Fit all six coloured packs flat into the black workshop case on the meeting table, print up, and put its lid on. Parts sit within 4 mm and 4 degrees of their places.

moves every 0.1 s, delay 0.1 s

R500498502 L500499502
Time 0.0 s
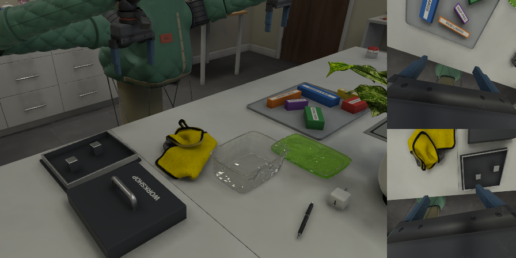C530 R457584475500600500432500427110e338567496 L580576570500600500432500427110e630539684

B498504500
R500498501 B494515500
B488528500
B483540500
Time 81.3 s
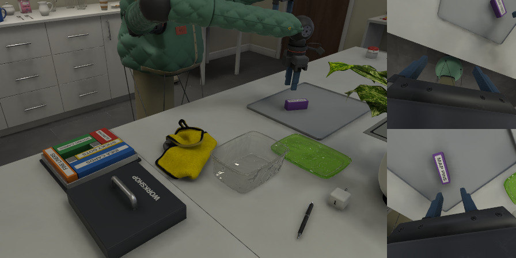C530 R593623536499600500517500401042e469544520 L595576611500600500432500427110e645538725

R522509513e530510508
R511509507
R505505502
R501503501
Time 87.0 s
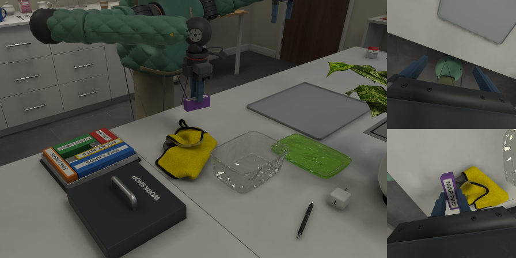C530 R502616492500600500547500412026e377564524 L595576611500600500432500427110e645538726

R450499476499495500500e471518513
R450498475499496500500e474517513
R450498475500496501500e476516513
R450498475500495501500e477516513
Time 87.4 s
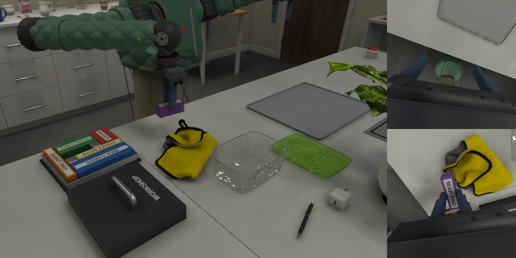C530 R478616480501600500553500415026e362572531 L595576611500600500432500427110e645538726

R450497476500495500500
R449498476500496500500
R450498476499496501500
R450498475499495501500
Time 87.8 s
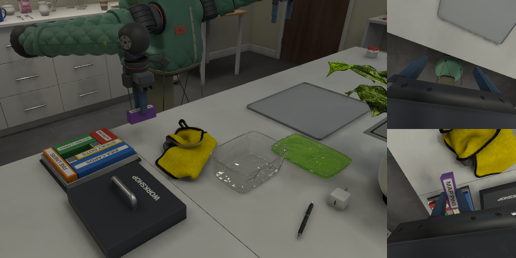C530 R456616470501600501559500419026e351580538 L595576611500600500432500427110e645539726

R451498475499495500500
R450499476500496500500
R450502476500496501500e491510509
R450505476e493511508
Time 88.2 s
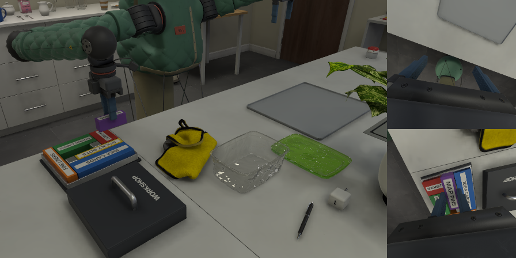C530 R435617459501600500564500423026e344585544 L595576611500600500432500427110e645539726

R456511478499498500500
R464516482499498500500
R475519489
R486516495
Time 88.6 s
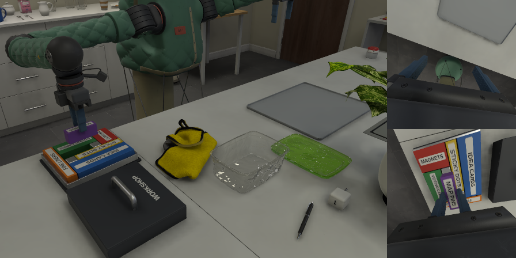C530 R416622450501600500567500426026e339590548 L595576611500600500432500427110e645539726

R495510499
R499505500
hold
R500499501
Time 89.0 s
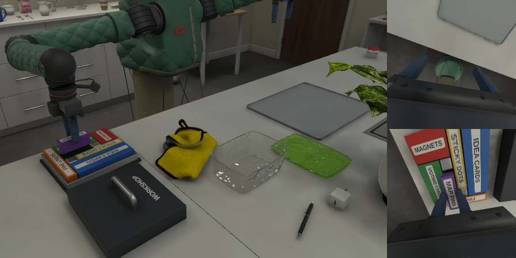C530 R412628448500600500567500426026e338591550 L595576611500600500432500427110e645539726

hold
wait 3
R501498502
R502497503
hold
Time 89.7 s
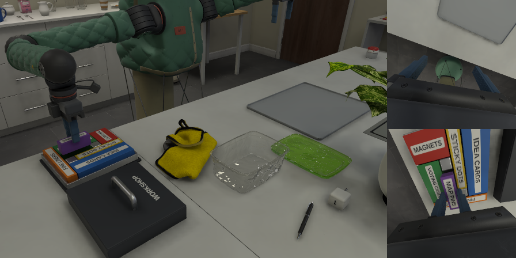C530 R412628448500600500567500426026e338591550 L595576611500600500432500427110e645539726

hold
hold
R500502501
R500507501
R499509501
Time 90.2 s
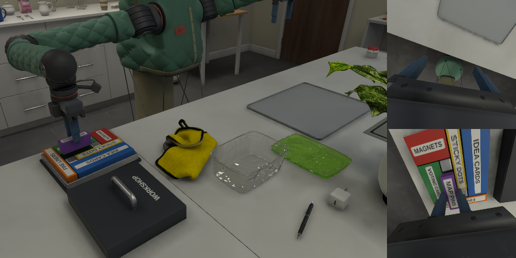C530 R413629449500600500567500426026e338591550 L595576611500600500432500427110e645539726

R499509501
R500511501
R500513501
R500512502
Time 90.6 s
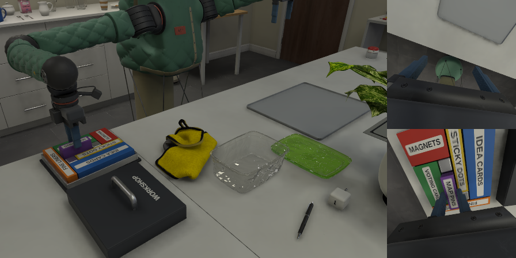C530 R413634448500600500567500426026e338591550 L595576611500600500432500427110e645539726

R500509502
R500504501
hold
hold
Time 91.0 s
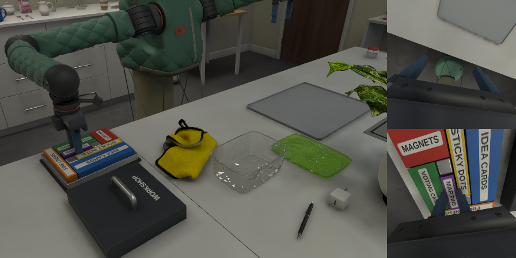C530 R413638448500600500567500426026e337591550 L595576611500600500432500427110e645539726

hold
R500498502500500500510
R500498502500500500508
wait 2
R500494501
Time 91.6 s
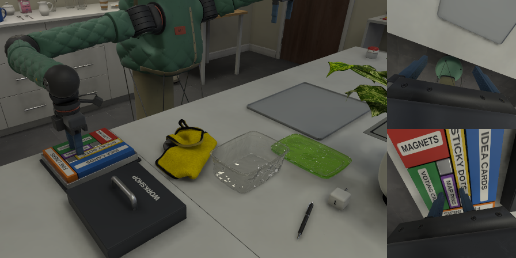C530 R413639448500600500567500426034e337591550 L595576611500600500432500427110e645539726

R501487500500501500500
R504481497500505500500
R509478491500511500500
R513478487500516500500
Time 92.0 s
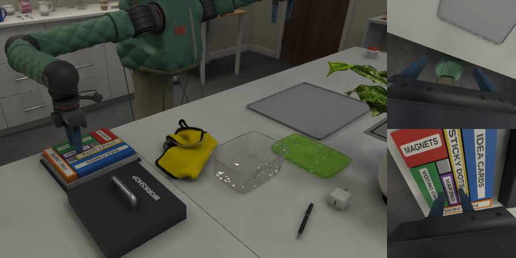C530 R413635448500600500565500424034e338590549 L595576611500600500432500427110e645539726

R514483486500519500500
R515487486500520500510
R514489486500520500500
R515490485499520500500
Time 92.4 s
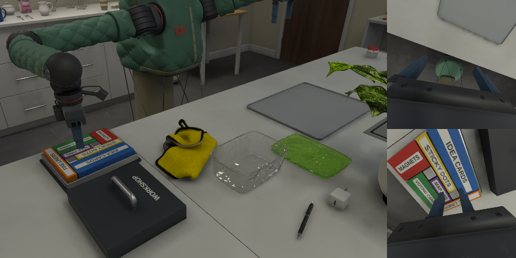C530 R418628442500600500546500411034e345585543 L595576611500600500432500427110e645539726

R515491485499520500500
R516492485500520500500e525484483
R516493485500519500500e525482484
R516492484499519500500
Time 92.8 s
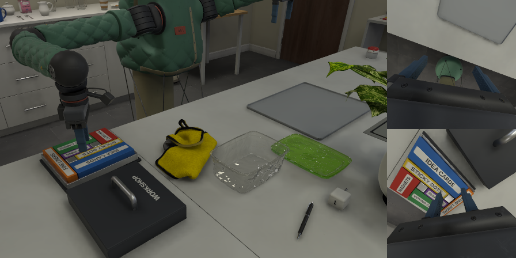C530 R425625434500600501514500401044e352580537 L595576611500600500432500427110e645539726

R514493485499519500500
R515494485500519500500
R516494485500520500500
R517494484500520500500
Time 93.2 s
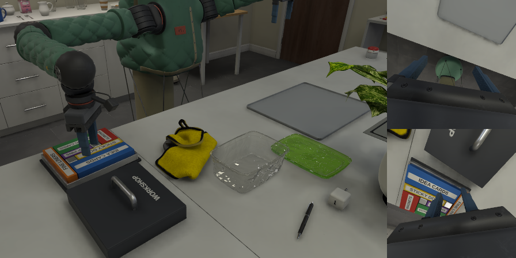C530 R432623427500600500486500401044e360574532 L595576611500600500432500427110e645539726

R516494484499520500500
R515494485499519500500
R515495485500520500500e532487485
R516495485500520500500e534486485
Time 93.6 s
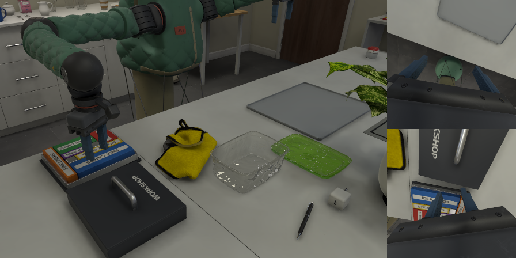C530 R438622419500600500458500409044e370570527 L595576611500600500432500427110e645539726

R516494484499519500500
R517495484499519500500
R518495482500520500500
R518496483500516500500
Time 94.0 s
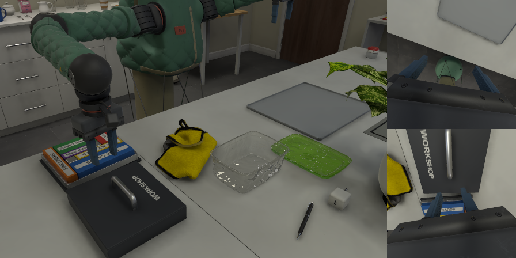C530 R444621413500600500436500423044e381565522 L595576611500600500432500427110e645539726

R517496484499509500500
R513497488499504500500
R508498493
R503499497
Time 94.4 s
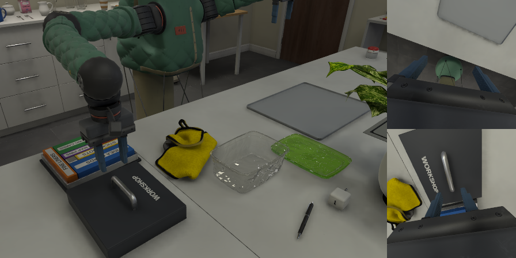C530 R452620404500600500422500437044e393564517 L595576611500600500432500427110e645538726

hold
R500498501
hold
hold
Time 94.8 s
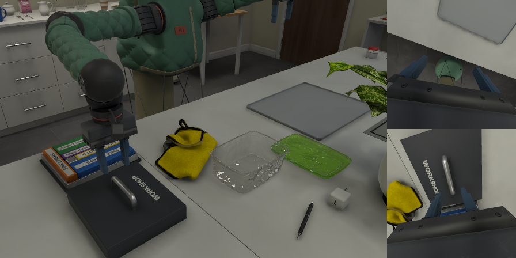C530 R453620403500600500422500437044e395564517 L595576611500600500432500427110e645538726

hold
R502502500
R505507497e523501493
R508515492
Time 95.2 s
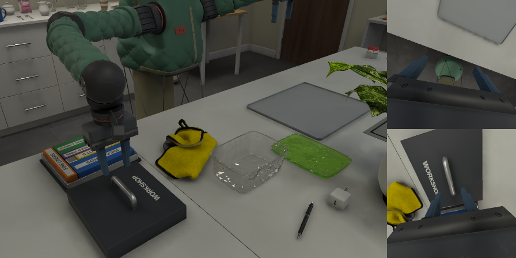C530 R454621403500600500422500437044e395564517 L595576611500600500432500427110e645538726

R510521490
R508523493500499501500
R504521497
R500515500
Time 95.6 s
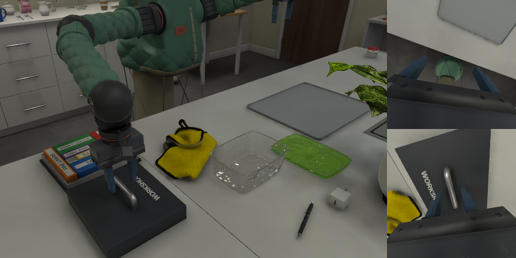C530 R457631398500600500423500437044e403566514 L595576611500600500432500427110e645539726

R499509502
R500503502
hold
hold
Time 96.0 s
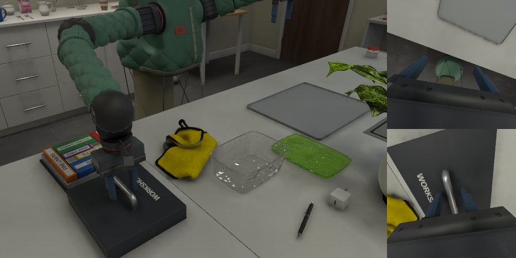C530 R457635398500600500423500437044e404568514 L595576611500600500432500427110e645538726

hold
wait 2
R499497502
R499497503
hold
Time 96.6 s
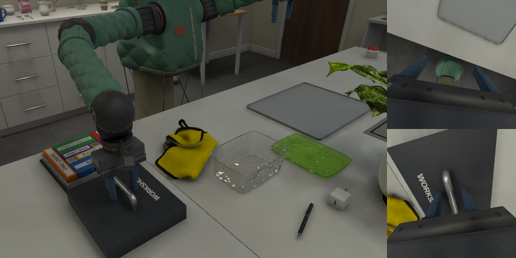C530 R457635398500600500423500437044e404568514 L595576611500600500432500427110e645538726

hold
hold
R499497501500500500460
R499497501500500500460
R500498502500500500460
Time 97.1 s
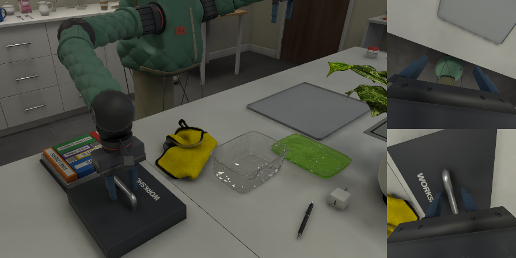C530 R457635398500600500423500437044e404568514 L595576611500600500432500427110e645538726

R500498502500500500460
hold
R500497502
R500493502
